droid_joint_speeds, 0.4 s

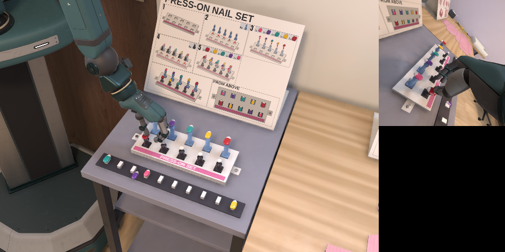R joints -34 39 129 -24 0, 441 273 55, 0 0 -100, 83 55 0, 19, tips 15 30 124, 24 64 126, 7 64 125. Torso joints 650. Base. Camera 1100 -26 828, -59 37 -72, 51 86 2

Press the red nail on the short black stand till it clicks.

[0.00, 0.05, -0.01, -0.04, 0.00, 0.80, 0.000, 0.000, 0.000, 0.000, 0.000, 0.000, 0.000, 0.000, 0.000, -0.001, 0.000, 0.000, 0.000]
